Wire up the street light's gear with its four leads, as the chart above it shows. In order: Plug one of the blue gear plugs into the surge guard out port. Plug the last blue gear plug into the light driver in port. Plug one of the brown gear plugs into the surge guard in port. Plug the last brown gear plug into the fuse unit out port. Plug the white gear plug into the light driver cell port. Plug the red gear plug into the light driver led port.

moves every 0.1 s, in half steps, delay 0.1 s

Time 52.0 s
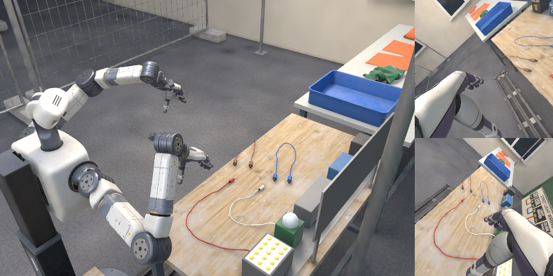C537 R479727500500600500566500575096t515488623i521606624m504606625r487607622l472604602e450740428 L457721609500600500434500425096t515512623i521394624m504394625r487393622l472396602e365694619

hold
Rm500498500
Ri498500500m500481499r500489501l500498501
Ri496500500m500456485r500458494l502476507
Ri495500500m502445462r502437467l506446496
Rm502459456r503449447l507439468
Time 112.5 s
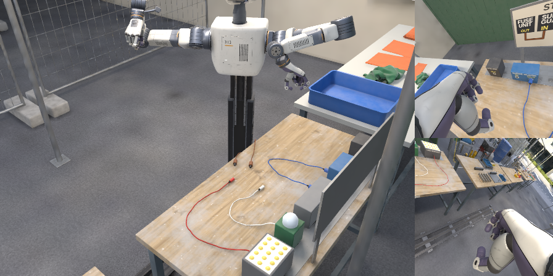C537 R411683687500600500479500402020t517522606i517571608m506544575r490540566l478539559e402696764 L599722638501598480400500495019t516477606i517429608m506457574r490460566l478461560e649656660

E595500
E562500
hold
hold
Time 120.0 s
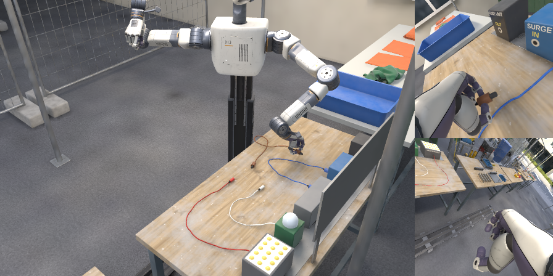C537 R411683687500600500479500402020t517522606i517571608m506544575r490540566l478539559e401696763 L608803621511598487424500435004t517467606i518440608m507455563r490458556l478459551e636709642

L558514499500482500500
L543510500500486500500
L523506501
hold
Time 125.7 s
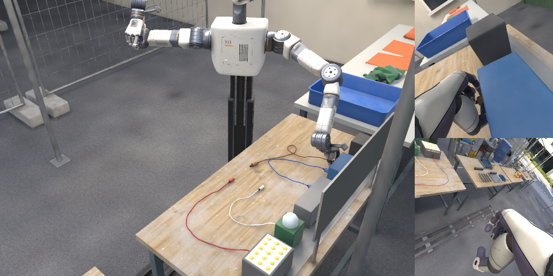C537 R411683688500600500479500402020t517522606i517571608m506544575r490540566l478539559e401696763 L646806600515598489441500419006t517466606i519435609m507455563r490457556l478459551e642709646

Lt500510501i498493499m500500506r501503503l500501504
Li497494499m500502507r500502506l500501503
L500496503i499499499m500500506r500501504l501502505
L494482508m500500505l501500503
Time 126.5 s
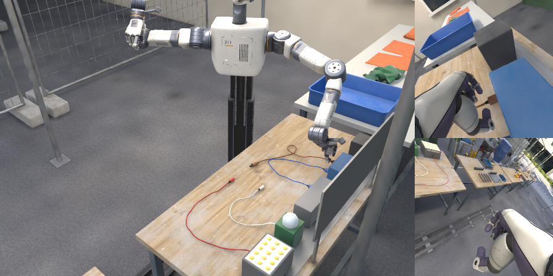C537 R411683687500600500479500402020t517522606i517571608m506544575r490540566l478539559e401696763 L642797603515598488440500420020t517477606i517429608m507456573r490460563l478460558e645705648

L421442535500536500500r500500502
L412466527503548500500r500500502
L414488518503556500500e481490482
L417504512501558499500e473494476
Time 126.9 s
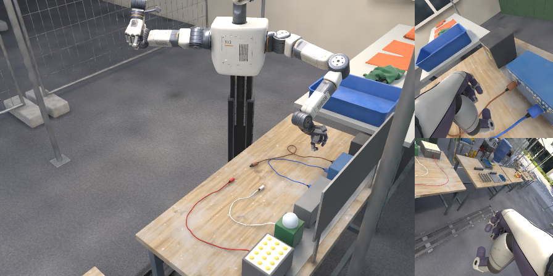C537 R411683688500600500479500402020t517522606i517571608m506544575r490540566l478539559e401696763 L628787609512598485424500435019t517477606i517429608m507457574r490460565l479461560e649699650

L420508510500560500500
L420510510501560501500
L422508508501560501500
L423508510500558500500
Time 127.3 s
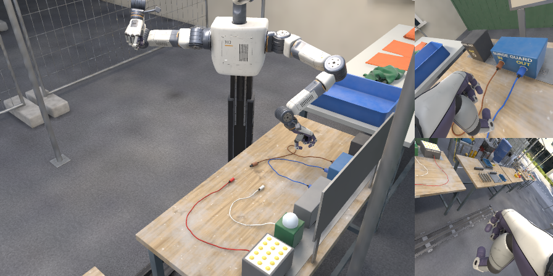C537 R411683687500600500479500402020t517522606i517571608m506544575r490540566l478539559e401696763 L609789611504598482403500477019t517477606i517429608m507457574r490460566l479461560e644699645

L423508510500558500500
L422508508501558501500
L422508508501560501500
L424508508500560500500e464496478
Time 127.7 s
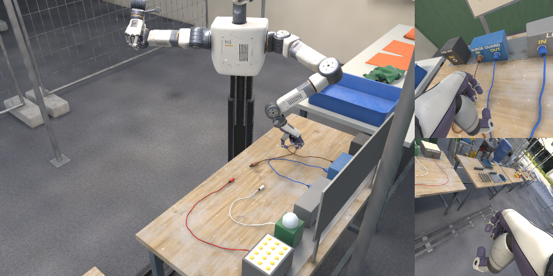C537 R411683687500600500479500402020t517522606i517571608m506544575r490540566l478539559e401696763 L593790613497598483402500518019t517477606i517429608m507457574r490460566l479461560e637699641

L423508510500560500500
L420508507500560500500
L419512505500558500500
L416520508501556501500
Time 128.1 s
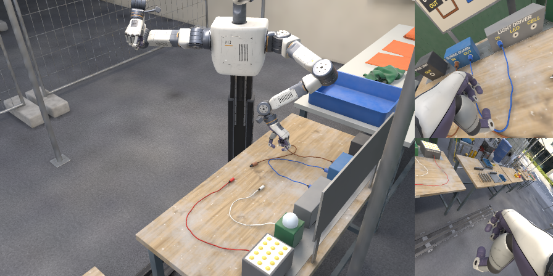C537 R411683688500600500479500402020t517522606i517571608m506544575r490540566l478539559e401696763 L577792614490598485418500557019t517477606i517429608m507457574r490460566l479461560e630699637

L414530509501552501500
L424538508500540500500
L436542506499528501500
L453536504499518501500
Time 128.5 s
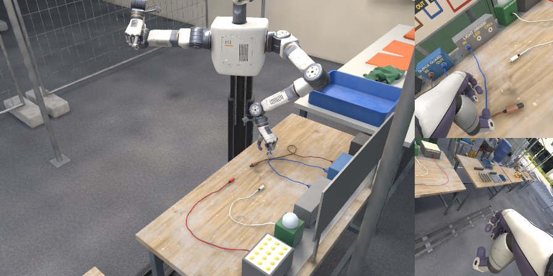C537 R411683687500600500479500402020t517522606i517571608m506544575r490540566l478539559e401696763 L561798616486599490440500580019t517477606i517429608m507457574r490460566l479461560e619702633

L466528504501512501500
L483514502
hold
hold
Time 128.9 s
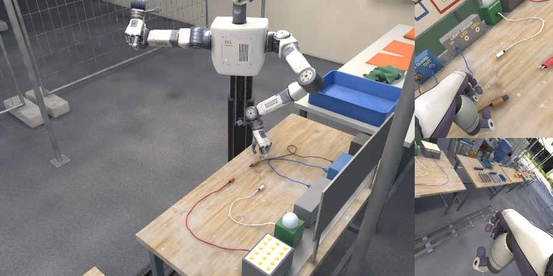C537 R411683687500600500479500402020t517522606i517571608m506544575r490540566l478539559e401696763 L555803617485598491446499584019t517477606i517429608m507457574r490460566l479461560e613706632

hold
L496516496499500501500
L491532490
L488546487
L488548484499500499500e470526500
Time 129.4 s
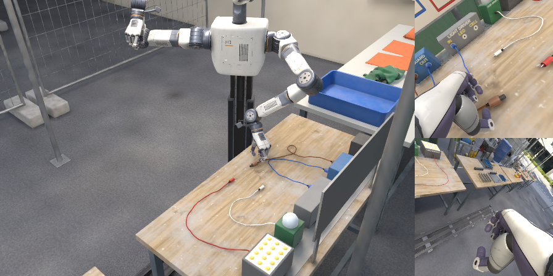C537 R411683688500600500479500402020t517522606i517571608m506544575r490540566l478539559e401696763 L554807616484598491446499584019t517477606i517429608m507457574r490460566l479461560e612709632

L489546488
L492532494
L496518498
L500506500
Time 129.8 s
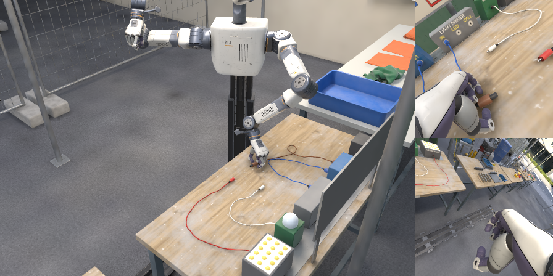C537 R411683687500600500479500402020t517522606i517571608m506544575r490540566l478539559e401696763 L552815614485598490446500584019t517477606i517429608m507457574r490460566l479461560e607714632

hold
Lm499500501
hold
Lt501495500i501505500
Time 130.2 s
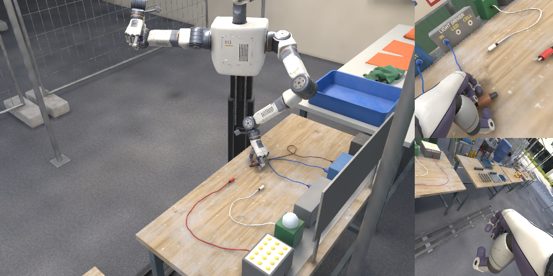C537 R411683687500600500479500402020t517522606i517571608m506544575r490540566l478539559e401696763 L552816614485598490446500584019t517477606i517429608m506457574r490460566l479461560e607714632

hold
Li501505500
Li500505500
Lt500499500i500505500
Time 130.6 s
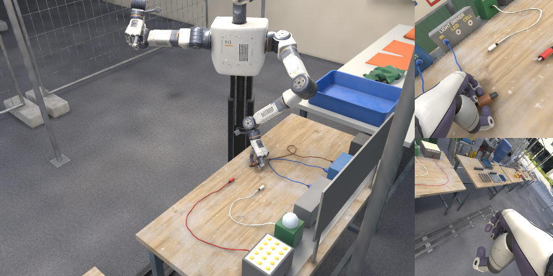C537 R411683687500600500479500402020t517522606i517571608m506544575r490540566l478539559e401696763 L552816614485598490446500584012t517472606i518434608m506457575r490460566l479461560e607714632

Lt500498500i500505500
Lt500497500i501505500
Lt500496500i501505500
Lt500496498i501505497m500500499
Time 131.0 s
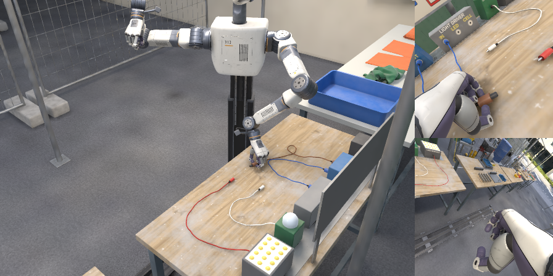C537 R411683687500600500479500402020t517522606i517571608m506544575r490540566l478539559e401696763 L552815614485598490446500584008t517470606i518439609m506457574r490460566l479461560e607714632

Lt502486493i503514491m501500497r500499498l500500498
Lt503476486i505522483r500500497l500500497
Lt503474485i504524483m500500497
L504490502500498500500t504474485i503525483m500500497r500500497l501500497
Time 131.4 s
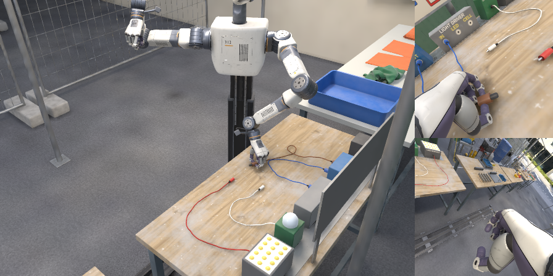C537 R411683687500600500479500402020t517522606i517571608m506544575r490540566l478539559e401696763 L552816614485598490446500584004t517468605i520440607m507457572r490460564l479461558e607714632

L512470505500494500500m500500497r500500497
L529452512500484500500m500500497l501499498
L550444520500474500500i506525482m500500497r500500497l500500498
L572448530500462500500
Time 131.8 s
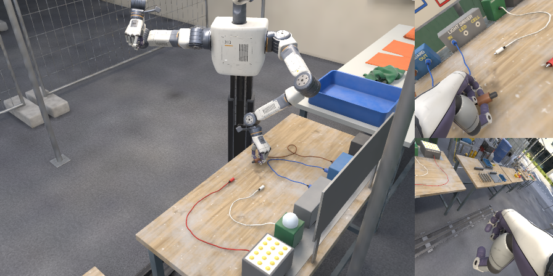C537 R411683687500600500479500402020t517522606i517571608m506544575r490540566l478539559e401696763 L556809615486598489440500580004t517467605i518440607m506457568r490460561l479460555e610711632

L590456538500450500500m500500497r500499497l500500498
L604468544500442500500
L606474544500440500500
L609478545500438500500m500499498r500499499l500499499
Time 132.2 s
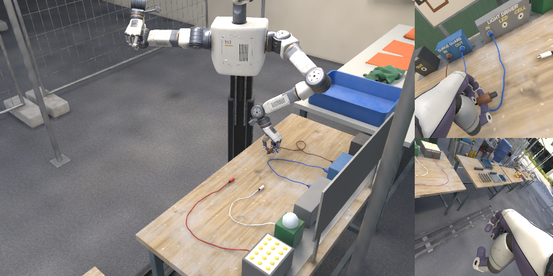C537 R411683687500600500479500402020t517522606i517571608m506544575r490540566l478539559e401696763 L575800623490598484416500554004t517467605i518440607m506457565r490459558l479460553e623708635

L608482543500438500500e573490537
L609486545501438499500
L609494545501438499500m500499499r499499499l500499499
L608504543500440500500
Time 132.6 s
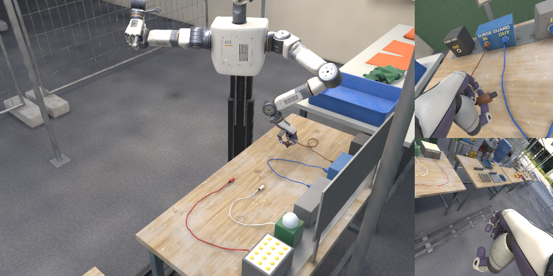C537 R411683687500600500479500402020t517522606i517571608m506544575r490540566l478539559e401696763 L597797632497598482401500514004t517467605i518440607m506455563r490458557l478459552e638706643

L609514545500440500500
L608520543500440500500
L608524543501438499500
L607524542501440499500
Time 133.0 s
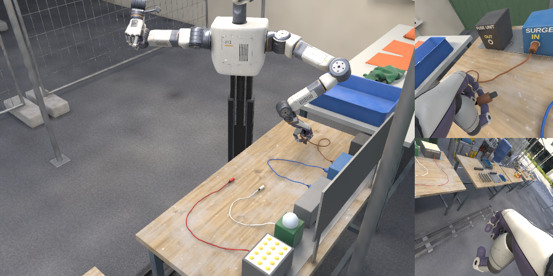C537 R411683687500600500479500402020t517522606i517571608m506544575r490540566l478539559e401696763 L619800641505598482404500471005t517467605i518440607m506455562r490458556l478458551e653705655

L602524540500442500500
L591522537500450500500
L578518530500456500500
L561514523500466500500
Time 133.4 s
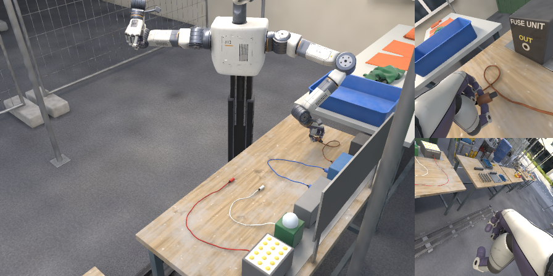C537 R411683687500600500479500402020t517522606i517571608m506544575r490540566l478539559e401696763 L637804648511598485420500440005t517467605i518440607m506455562r490458556l478458551e663703668

L544510517500476500500
L526506511500486500500
L511502503
L503500500500498500500
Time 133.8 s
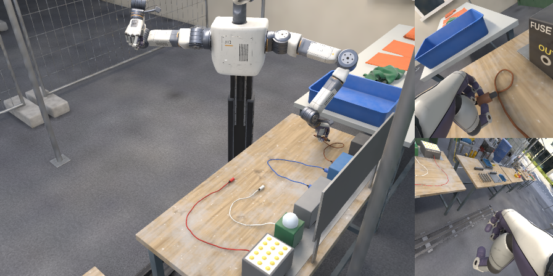C537 R411683687500600500479500402020t517522606i517571608m506544575r490540566l478539559e401696763 L648806652513598487433500426005t517467605i518440607m506455562r490458556l478458551e667702673

L499500499
hold
L501500499
L515500490
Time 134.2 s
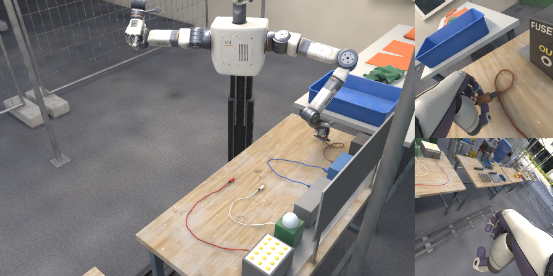C537 R411683687500600500479500402020t517522606i517571608m506544575r490540566l478539559e401696763 L648806652513598488433500425005t517467605i518440607m506455562r490458556l478458551e667702673

L531500478500498500500
L549500462500496500500e501488499
L561500454500496500500
L565498450500496500500
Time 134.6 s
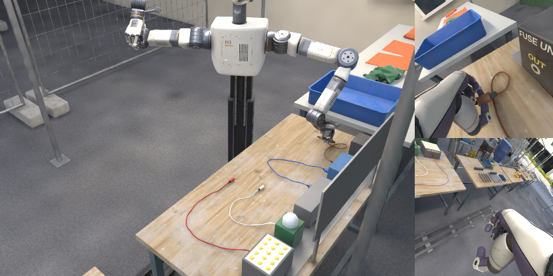C537 R411683688500600500479500402020t517522606i517571608m506544575r490540566l478539559e401696763 L655806646514598488435500424005t517467605i518440607m506455562r490458556l478458551e667701674

L562498453500496500500
L553498458
L543500467
L530500476
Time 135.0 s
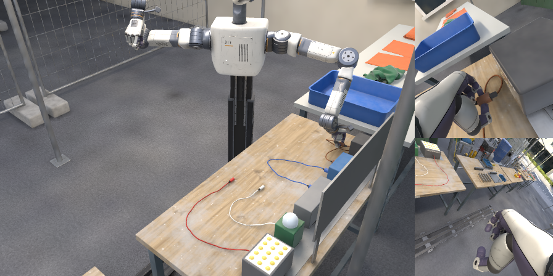C537 R411683687500600500479500402020t517522606i517571608m506544575r490540566l478539559e401696763 L667806637514598488436500423005t517467605i518440607m506455562r490458556l478458551e667700673

L521500481
L515500487499498499500
L512500489
L507500493
